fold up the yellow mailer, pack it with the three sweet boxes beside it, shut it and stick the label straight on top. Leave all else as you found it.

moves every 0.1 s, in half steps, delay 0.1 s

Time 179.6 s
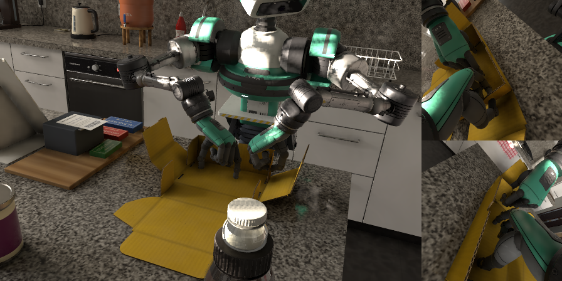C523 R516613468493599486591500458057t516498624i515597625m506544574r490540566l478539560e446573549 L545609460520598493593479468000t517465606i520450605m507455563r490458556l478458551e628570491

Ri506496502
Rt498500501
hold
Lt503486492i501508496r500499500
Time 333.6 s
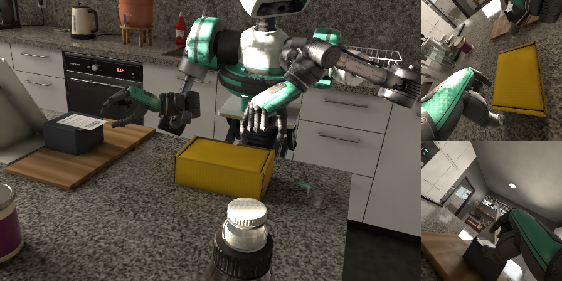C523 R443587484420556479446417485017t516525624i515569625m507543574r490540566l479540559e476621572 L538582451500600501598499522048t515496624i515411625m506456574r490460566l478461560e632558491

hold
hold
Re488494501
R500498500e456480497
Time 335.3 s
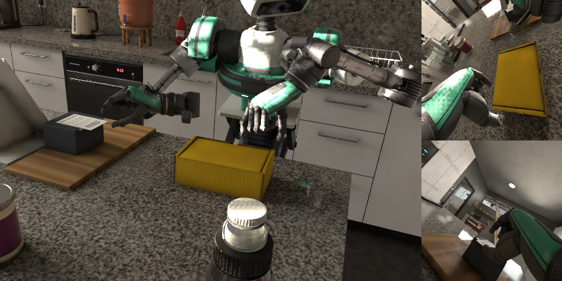C523 R442588485419555479447416486017t516525624i515569625m507543574r490540566l479540559e451604570 L538582451500600501598499522048t515496624i515411625m506456574r490460566l478461560e632558491

R480530512496500512500e508526536
R478522511497500510500e506518532
R477514510e502510526
R477506509e501506521
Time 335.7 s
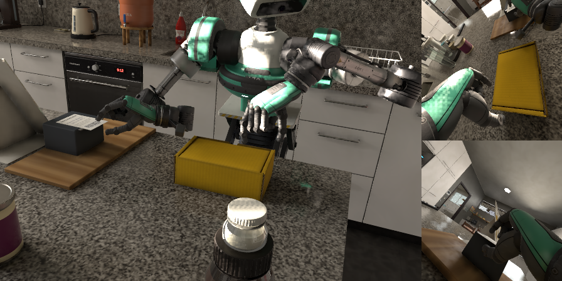C523 R438594487415548477454412488017t516525624i515569625m507543574r490540566l479540559e453609577 L538582451500600501598499522048t515496624i515411625m506456574r490460566l478461560e632558491

R480504508e500506518
R488500505e499504511
Re500502504
hold
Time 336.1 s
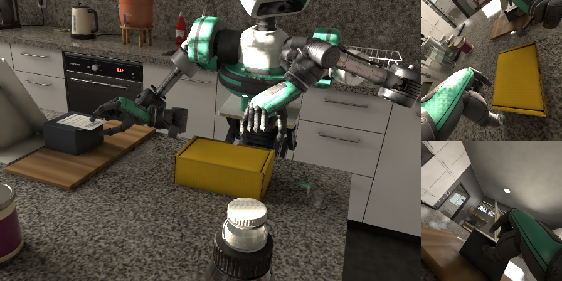C523 R434595489415548477454412488017t516525624i515569625m507543574r490540566l479540559e453610581 L538582451500600501598499522048t515496624i515411625m506456574r490460566l478461560e632558491

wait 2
Rt499501500i500499500 Lt500497500i500502500
Rt499503500i500496500 Lt500492500i500508500
Lt500488500i500511500
Rt500503500i500496500 Lt500489500i500511500
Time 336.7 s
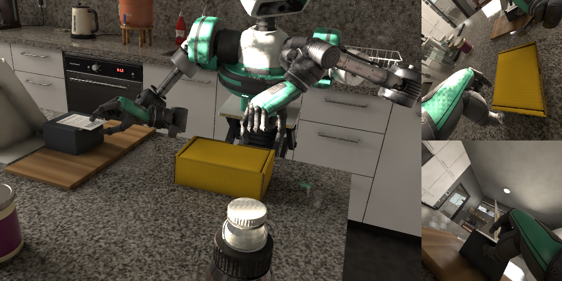C523 R434595489415548477454412488014t515526624i515567625m507543574r490540566l479540559e453610581 L538582451500600501598499522041t515492624i515416626m506456574r490460566l478461560e632558491

Rt500503500i500496500 Lt500495500i500502500
Ri500496500 Lt500497500i501504500r500500499l501500499
Rt500502500i500496500 Lt500501500i500503500r499500500
Rt500503500i500496500 Lt500497500i500505500
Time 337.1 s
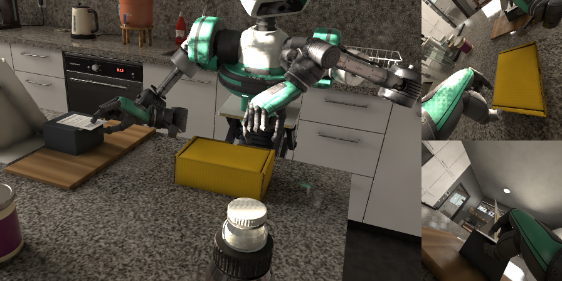C523 R434595489415548477454412488009t515529624i515562625m507543574r490540566l479540559e453610581 L538582451500600501598499522029t515484624i515423626m506456574r490460565l479461560e632558491

Ri500496500 Lt500499500i500502500r500500501
Rt500503500i501496500 Lt500494499i500506499m500500499r500500499
Rt500503500i501496500 Lt500498500i500501500m500500501r501500500
Ri501496500 Lt500498500i500503500
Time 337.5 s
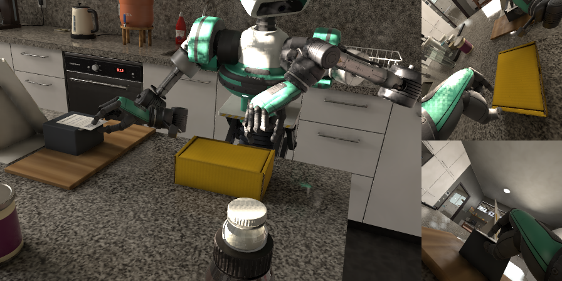C523 R434595489415548477454412488003t515532624i516558625m507543574r490540566l479540559e453610581 L538582451500600501598499522023t515480624i515428625m506456573r490460565l479461559e632558491

Rt500503500i500496500 Li500498500r500500501
R500500500t500503501i499500500
Rt500503501
Rt500504501i500501500
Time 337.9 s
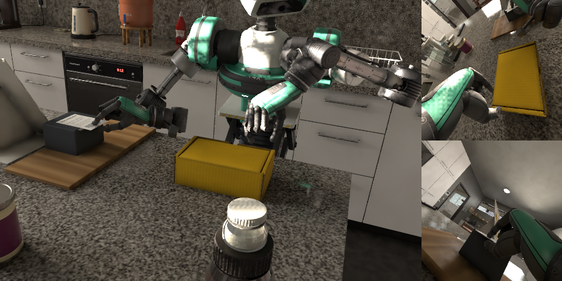C523 R434595489415548477454412488000t515536624i516556626m507543574r490540566l479540559e453610581 L538582451500600501598499522023t515480624i515427625m507456575r490460566l479461559e632558491

Rt500506500
Rt500506500
Rt500504498i501495498m499500499r500500499
Rt501507497i502490497m500500497r500500497l500500498
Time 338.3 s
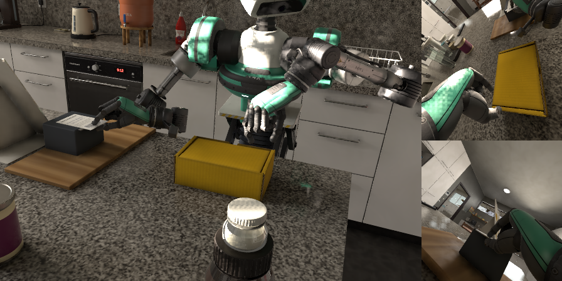C523 R434595489415548477454412488000t515541625i516557626m507543574r490540566l479540559e453610581 L538582451500600501598499522024t515480624i515427625m507456575r490460566l479461559e632558491

Rt501507496i502489496
Rt501509496i502488496m500500497r500500497l501500497
Rt500510497m500500497r500500497
Rm500500497r500500497l501500498
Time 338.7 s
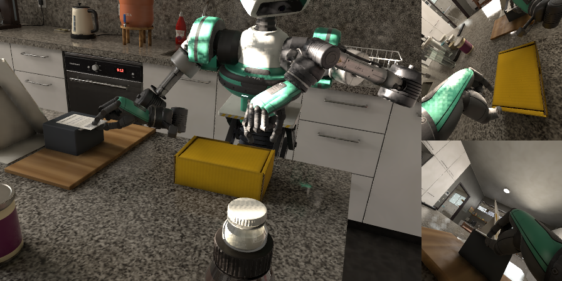C523 R433595489415547477454412488000t516542624i517555625m506543571r490540563l479540557e453610581 L538582451500600501598499522024t515480624i515427625m507456575r490460566l479461559e632558491

Ri501488496m500500497r500500497l500500498
R500500500
R500496500i502488496m500500497r500500497l500500498
R499486502
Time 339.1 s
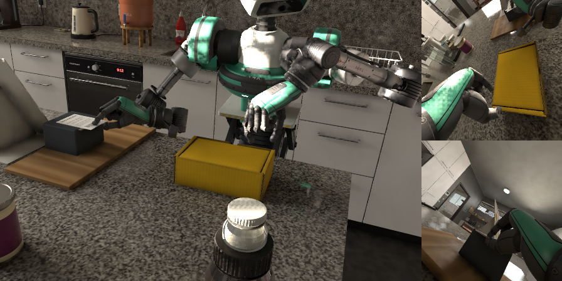C523 R434595489415547477454412488000t515542624i516555626m506544568r490540560l479540554e453610581 L538582451500600501598499522024t515480624i515427625m507456575r490460566l479461559e632558491

R496474503500500500500t501509496m500500497r500501498l500501498
R492462503
R491452504
R491444504t501508497m500501498r499501499l500501499
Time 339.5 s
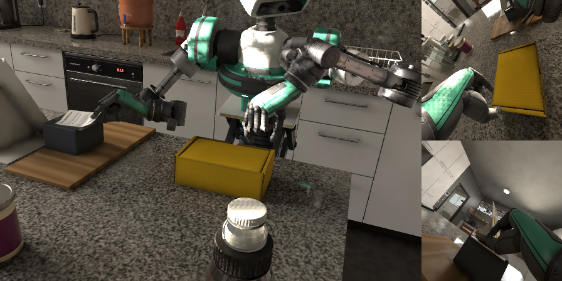C523 R432589489415547477454412488000t515543623i517553625m506544565r491541558l479541552e452609580 L538582451500600501598499522024t515480624i515427625m507456575r490460566l479461559e632558491

R494436503500498500500
R509428500498492499500e487482486
R532432499496482495500r500501499e490486486
R561454496494466490500e496498500
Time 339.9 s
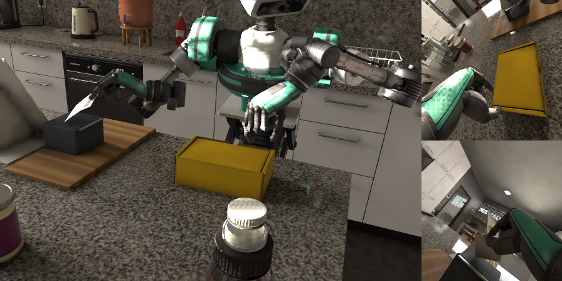C523 R433575489416548473454412487000t515543623i517553625m507545563r490542557l478542552e450606578 L538582451500600501598499522024t515480624i515427625m507456575r490460566l479461559e632558491

R582480493491454486500e501508519
R595492491488446485500e500510530
R599496488488442485500
R599498475489440483500
